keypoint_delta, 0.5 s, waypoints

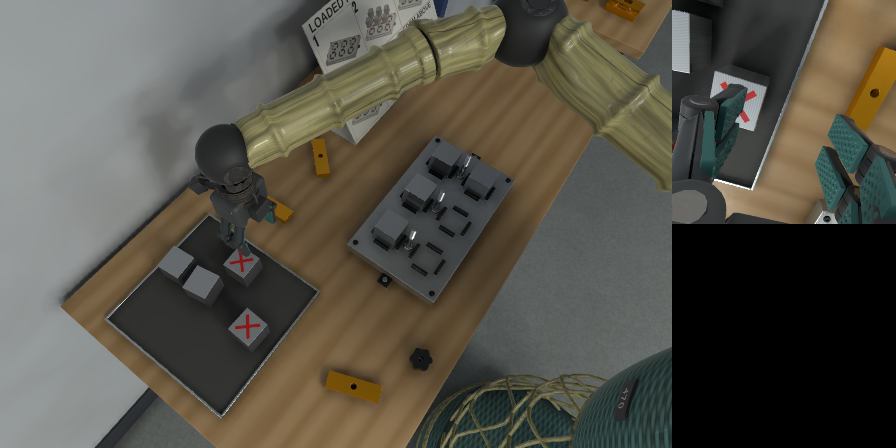R -142 771 397, 1 100 0, 53 0 85, 70. Base. Camera 855, 2 88 47, 100 -2 0

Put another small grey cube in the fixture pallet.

R353514453497499496498499506 B500500500
